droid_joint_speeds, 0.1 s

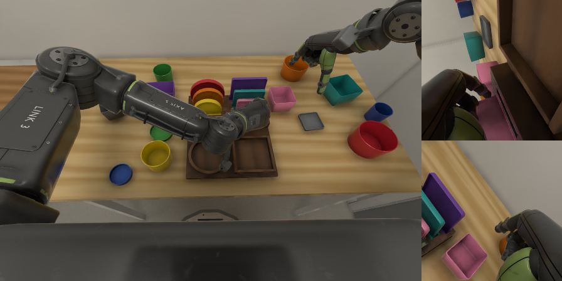R joints 71 67 -57 117 75 -74 24, 471 -259 170, 0 0 -100, 92 39 0, 72, tips 15 -12 123, 15 106 124, 6 44 74, -10 41 66, -22 39 59. L joints 83 9 -112 113 3 -62 28, 446 -127 57, 85 0 -53, 0 100 1, 55, tips 15 1 125, 15 -94 126, 6 -45 62, -10 -43 56, -22 -42 51. Torso joints 407. Base. Head -1 61. Camera 88 -3 508, 49 -1 -87, -1 -100 0

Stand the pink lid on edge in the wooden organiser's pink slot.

[0.00, 0.00, 0.00, 0.00, 0.00, 0.00, 0.00, 0.24, 0.000, 0.000, 0.000, 0.000, 0.000, 0.000, 0.000, 0.000, 0.000, 0.000, 0.000, 0.000, 0.000, 0.000, 0.000, 0.00, 0.00, 0.00, 0.00, 0.00, 0.00, 0.00, 0.38, 0.000, 0.000, 0.000, 0.000, 0.000, 0.000, 0.000, 0.000, 0.000, 0.000, 0.000, 0.000, 0.000, 0.000, 0.000, 0.000, 0.000, 0.000, 0.00, 0.00, 0.00]
